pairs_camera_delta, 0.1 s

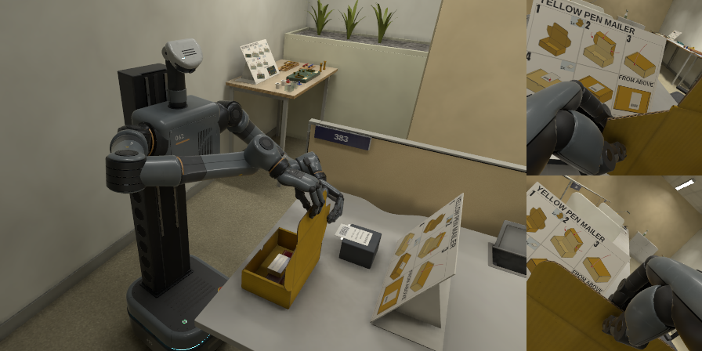R 139 95 1056, 26 91 33, 85 -5 -52, 0, tips 17 39 123, 24 53 124, 6 53 124, -13 53 121. L 212 136 1233, -26 87 -41, -96 -17 23, 0, tips 17 -37 122, 24 -50 123, 6 -52 124, -13 -54 120. Base. Camera 875, 5 -87 -49

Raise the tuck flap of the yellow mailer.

R: position x=-9 y=+1 z=+5 rotation rx=-3.6 ry=+3.5 rz=-6.6 thumb thumb_x=+4 thumb_y=+29 thumb_z=-14 index index_x=-1 index_y=-16 index_z=-8 middle middle_x=+0 middle_y=-9 middle_z=-5 ring ring_x=+0 ring_y=-6 ring_z=-3 | L: position x=+0 y=+0 z=+0 rotation rx=+0.1 ry=-0.1 rz=+0.0 thumb thumb_x=+3 thumb_y=-25 thumb_z=-12 index index_x=-1 index_y=+14 index_z=-7 middle middle_x=+0 middle_y=+8 middle_z=-4 ring ring_x=+0 ring_y=+4 ring_z=-2 | base forward=+0 left=+0 turn_left=+0.0
